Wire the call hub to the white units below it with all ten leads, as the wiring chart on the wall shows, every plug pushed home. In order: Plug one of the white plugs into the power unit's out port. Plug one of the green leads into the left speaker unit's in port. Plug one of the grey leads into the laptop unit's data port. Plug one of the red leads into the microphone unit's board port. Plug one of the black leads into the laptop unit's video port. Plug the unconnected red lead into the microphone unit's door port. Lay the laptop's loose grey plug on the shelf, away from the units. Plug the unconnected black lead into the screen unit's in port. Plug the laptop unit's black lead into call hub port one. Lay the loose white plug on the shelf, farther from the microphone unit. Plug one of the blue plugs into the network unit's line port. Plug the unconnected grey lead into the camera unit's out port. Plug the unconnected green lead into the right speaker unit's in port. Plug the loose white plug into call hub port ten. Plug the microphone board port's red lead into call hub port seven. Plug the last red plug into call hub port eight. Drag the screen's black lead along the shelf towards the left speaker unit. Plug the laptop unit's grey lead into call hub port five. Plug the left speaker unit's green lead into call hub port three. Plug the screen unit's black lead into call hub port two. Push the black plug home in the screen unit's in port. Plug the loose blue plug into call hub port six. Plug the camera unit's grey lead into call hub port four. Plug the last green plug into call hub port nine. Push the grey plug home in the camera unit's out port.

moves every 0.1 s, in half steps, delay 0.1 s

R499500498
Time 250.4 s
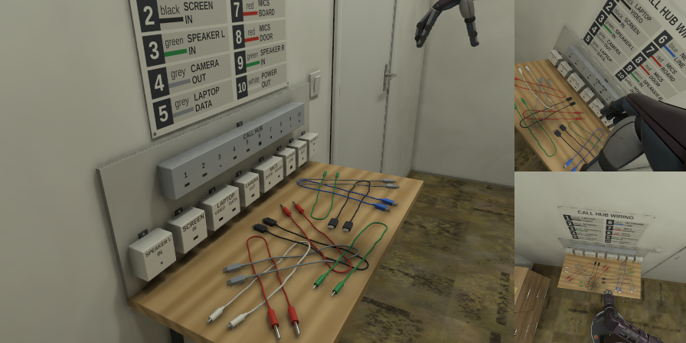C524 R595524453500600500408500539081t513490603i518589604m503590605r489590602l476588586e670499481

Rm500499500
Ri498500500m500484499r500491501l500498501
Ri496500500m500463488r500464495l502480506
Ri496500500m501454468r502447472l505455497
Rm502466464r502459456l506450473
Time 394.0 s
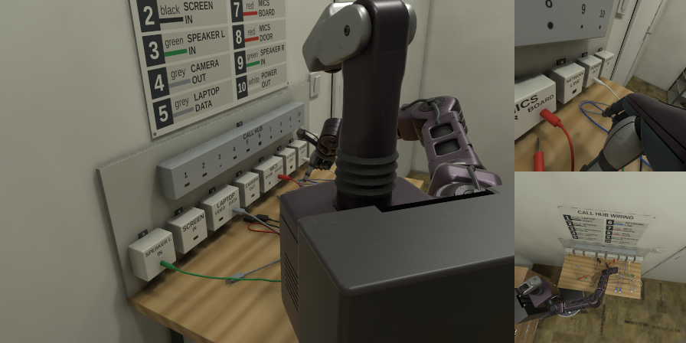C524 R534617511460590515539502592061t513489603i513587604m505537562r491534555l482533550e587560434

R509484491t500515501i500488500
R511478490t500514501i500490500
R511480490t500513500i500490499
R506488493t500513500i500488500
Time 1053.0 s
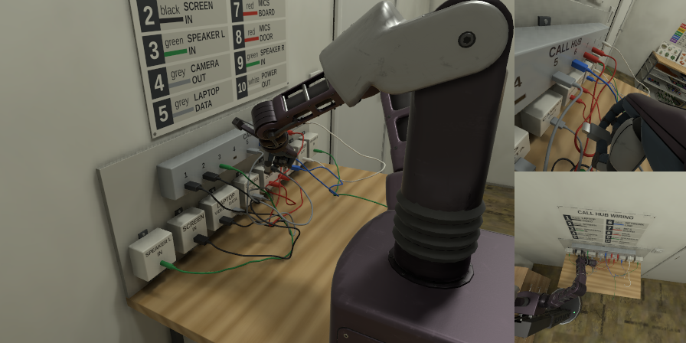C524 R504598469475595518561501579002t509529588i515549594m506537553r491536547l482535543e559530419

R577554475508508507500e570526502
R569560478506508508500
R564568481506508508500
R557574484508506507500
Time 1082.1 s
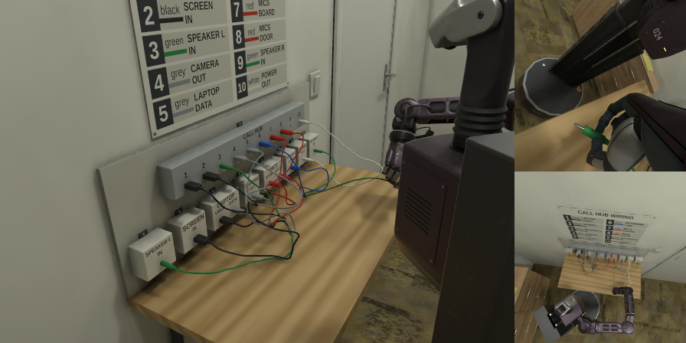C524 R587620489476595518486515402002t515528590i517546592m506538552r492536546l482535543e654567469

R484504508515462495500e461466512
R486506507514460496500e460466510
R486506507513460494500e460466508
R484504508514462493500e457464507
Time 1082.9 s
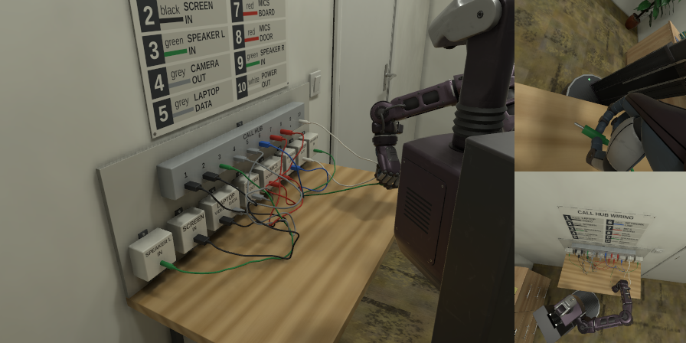C524 R582622493472593523536532413001t515528590i517546592m506537553r492536546l482535543e637552472

R486506507514462491500e457472498
R487506506515464489500
R487506506515466484500
R487508506516466482500
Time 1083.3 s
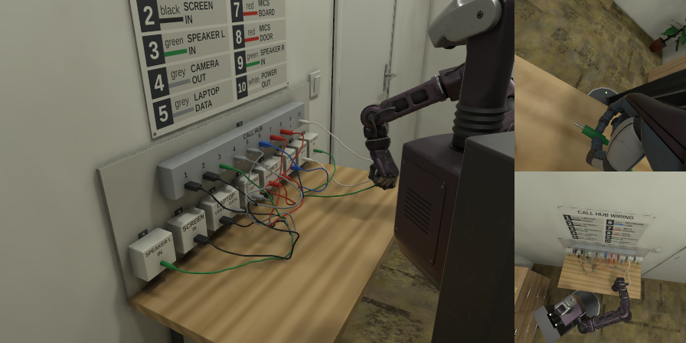C524 R579624495472593524562537431001t515528590i517546592m506537553r492536546l482535543e628546472

R487510506515468480500
R487510506515468480500e445484495
R487510506517468479500
R487508506517468479500
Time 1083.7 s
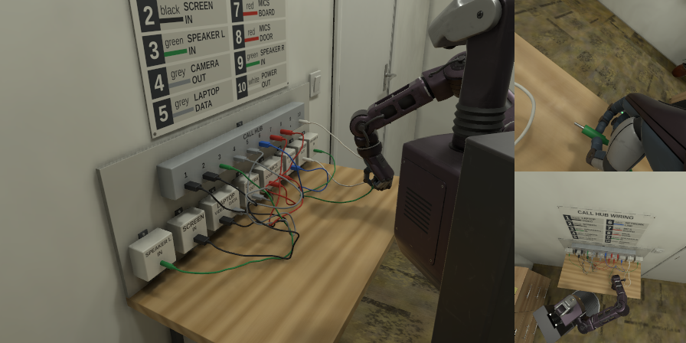C524 R577626496478594527579533448001t515528590i517546592m506537553r492536546l482535543e619545472

R488510503516468477500t502511495i501488492
R491510504514470478500
R489510505515468480500
R489510505517468479500i502489492
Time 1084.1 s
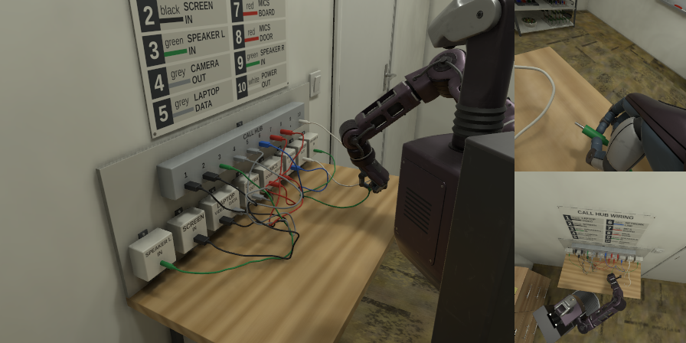C524 R575628498487593534594523473001t516528591i516546592m506537553r492536546l482535543e609543471

R489510505517468479500
R489510505517468479500
R489512505515468480500
R490526502513472481500e464524499
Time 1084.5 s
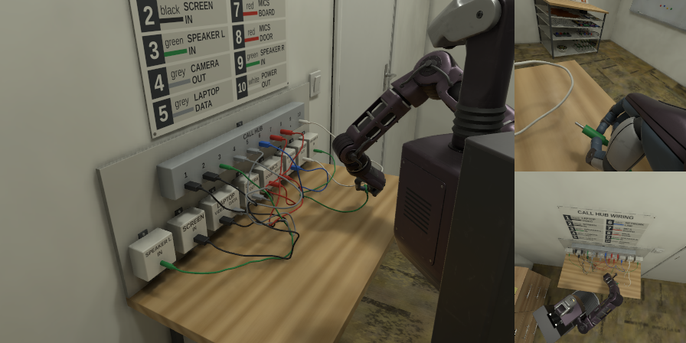C524 R574631500492591542599510498001t516528591i516546592m506537553r492536546l482535543e600544470

R492538502512478483500e476542509
R495540503508486489500e488544512
R496532502e499536512
R499524498e502528510
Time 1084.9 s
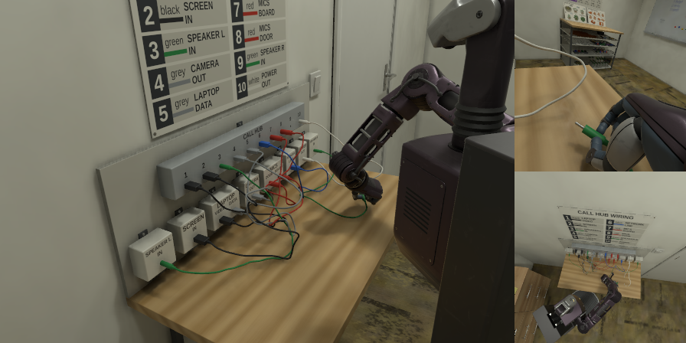C524 R572638501494588546599500512001t516528591i516546592m506537553r492536546l482535543e595550471

R499518498e503520507
R499518498e503518505
R499516498
R501510497
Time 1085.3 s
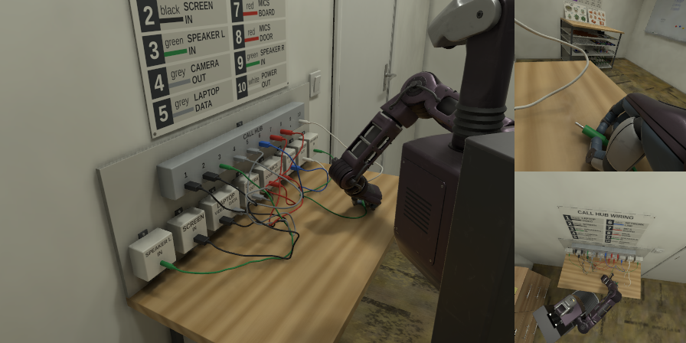C524 R572642501494588546599500512001t516528591i516546592m506537553r492536546l482535543e595555472

hold
R498502496t502514493i503487491
Rt502516491i504485489
Rt502518490i504483487
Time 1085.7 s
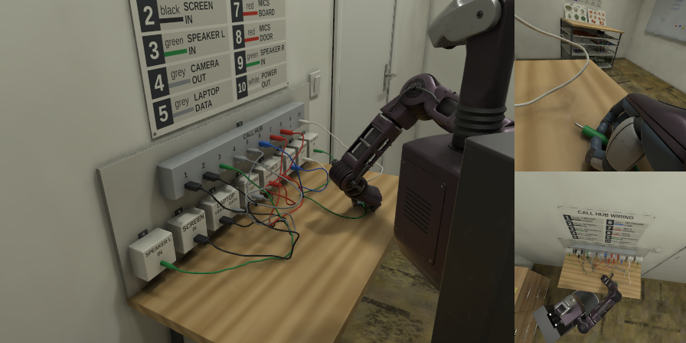C524 R572643501494588547599500512001t516528590i516546592m506537553r492536546l482535543e595557473

Rt502520488i505482485
Rt502522486i505480483
Rt502523485i505479482
hold
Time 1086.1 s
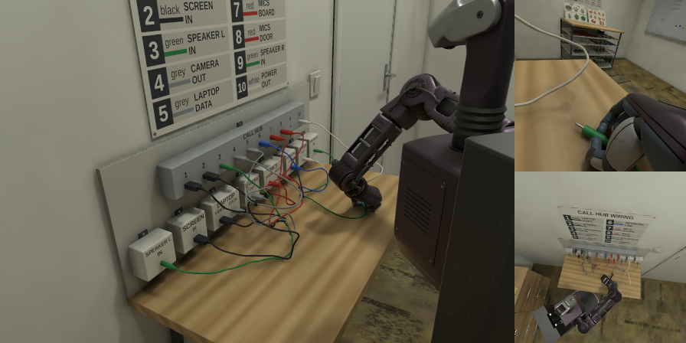C524 R572643501494588547599500512001t517528590i516546592m506537553r492536546l482535543e595557473

hold
hold
hold
hold
hold
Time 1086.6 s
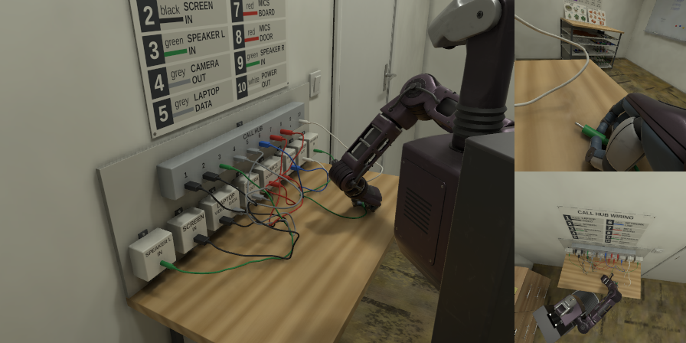C524 R572643501494588547599500512000t517528591i516545592m506537553r492536546l482535543e595557473

R499504498
Rt501519488i504482485
Rt501515492i504485489
Rt500513493i503487491
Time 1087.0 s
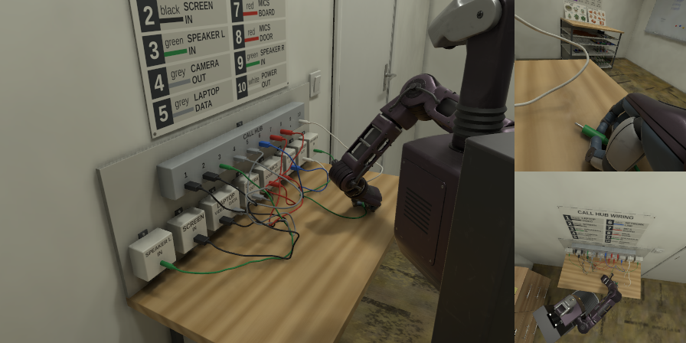C524 R572643501494588547599500512001t517528591i516546592m506537553r492536546l482535543e595557473

Rt500511495i503489493
Rt500509496i502490494
Ri502491494
Rt500508497
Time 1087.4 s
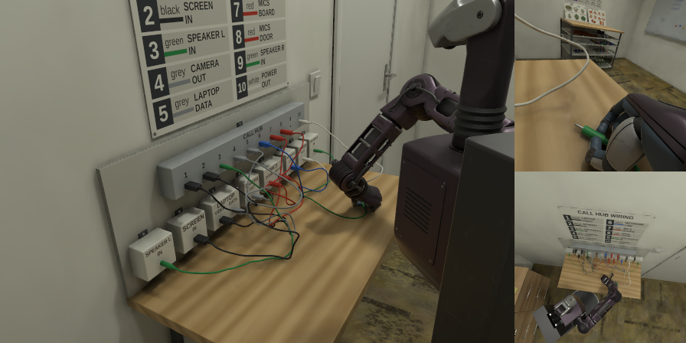C524 R572643501494588547599500512001t516528591i516545592m506537553r492536546l482535543e595557473

Rt499508497i501492495
Rt500514493i503487491m500500501r500500501l500500501
Rt502521487i505481485
Rt502524485i505479482
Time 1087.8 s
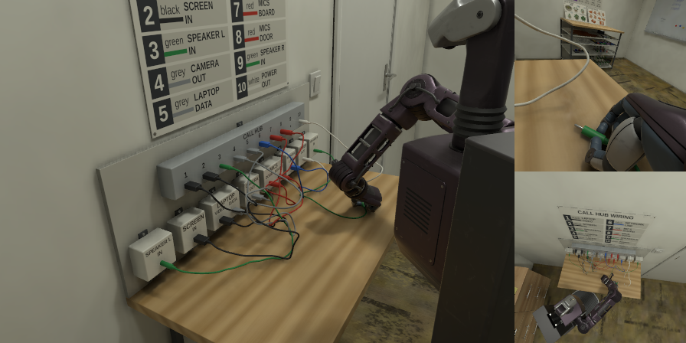C524 R572643501494588547599500512001t516528591i516546591m506537553r492536547l482535543e595557473

Rt502524484
R500492496500498500500i506478481m500500499l500500499
R500472496
R496446502500494500500t501522485i505479482r500500499
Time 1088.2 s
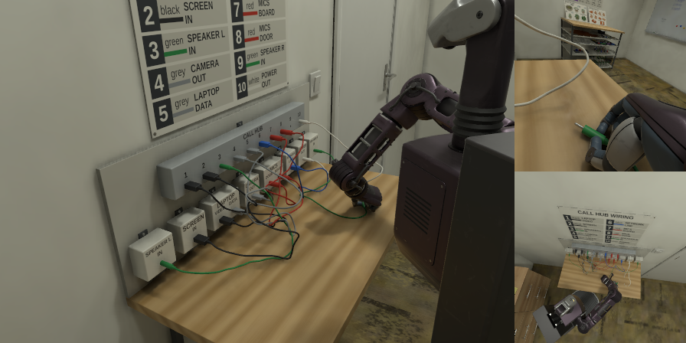C524 R572642501494588546599500512001t516528591i516546592m506537553r492536547l482535543e595556473

R489424510500484500500t501518489i504483486m500501499e508432480
R482416518500474500500t500513493i503486490r499501498l500501499e509426476
R474424525502466499500t500511494i503488491r499501499
R470434530500464500500
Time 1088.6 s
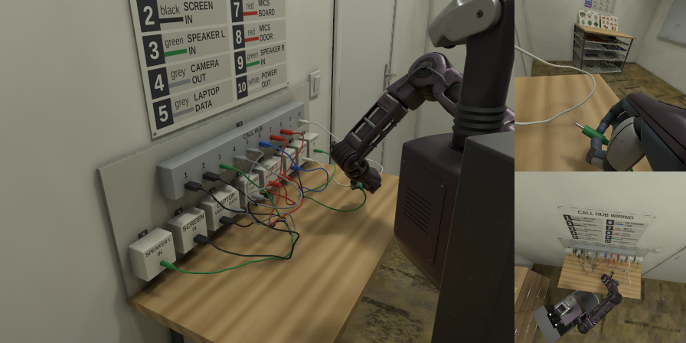C524 R570627504488588545597500525001t516528591i516546592m506538552r491537546l481536542e597545469

R469440532500462500500r500500501l501500501
R469440532500460500500
R469440532502460499500
R465438534503462501500
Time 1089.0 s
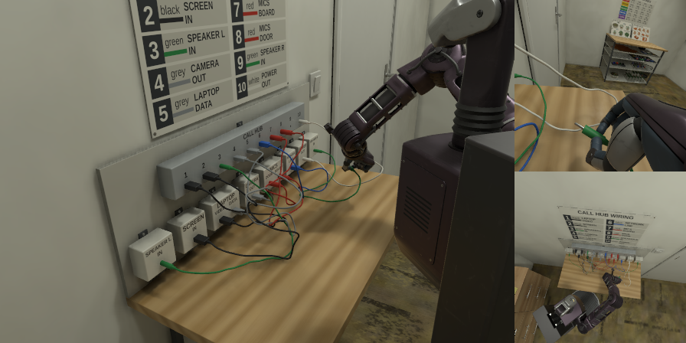C524 R563615511477588540587500550002t516528591i516546592m506538552r491537547l482536543e602536467

R461440539503462501500e535490499
R454442542502460504500e538508511
R447442547502460504500t500514493i503486490m500499501e537524518
R444442551504462505500t501517491i504484488l500499500e526532521
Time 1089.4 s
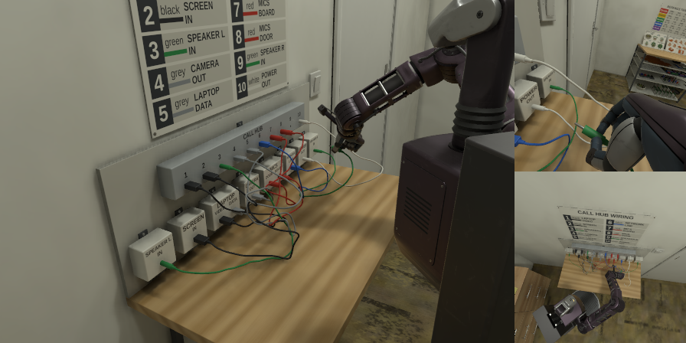C524 R555603519465588533570501572002t516528591i516546592m506538552r491537547l482536543e609534467

R441444553505462506500t501519489i504482486e517538521
R445450548505466506500t502521487i505480483e503530516
R455460539504472505500t502523485i505479481
R467474524504482505500t503524484i506478480
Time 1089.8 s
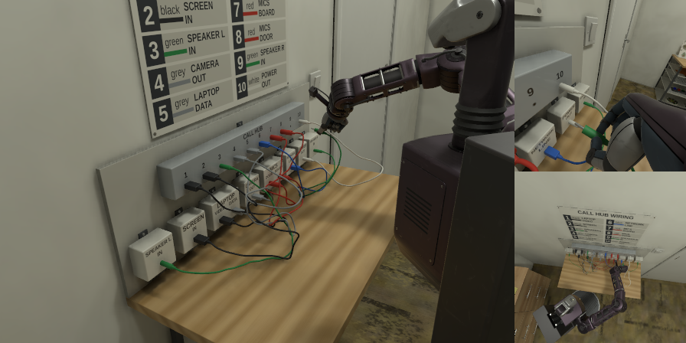C524 R544592529456586525550500587001t516528591i516546592m506537553r491537547l481535543e612541470

R484488508
Rt502522486i505479482
Rt501518489i504482486m500501499r500500499l500501499
Rt500513493i503486490
